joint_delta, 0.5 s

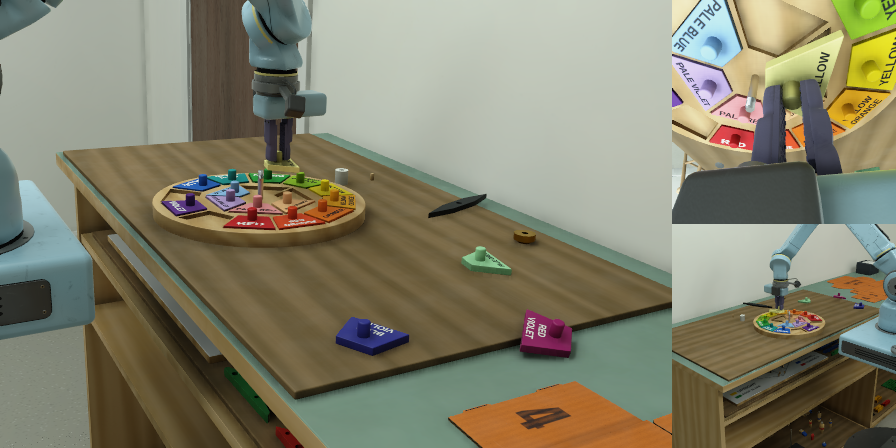R joints -3 41 24 110 -37 41 -61, 518 164 853, 0 0 -100, 100 6 0, 11. Torso joints 495. Base. Camera 3 -894 1126, 48 82 -31, 87 -50 4

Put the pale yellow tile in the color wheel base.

R539526514500456484388489 B500500500
